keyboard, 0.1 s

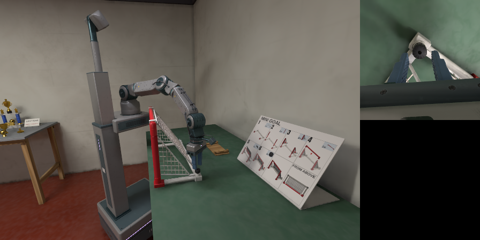R 68 410 719, 0 100 0, -60 0 -80, 38. Base. Camera 492, -1 24 97, 100 4 0

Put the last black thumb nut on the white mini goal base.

> r8
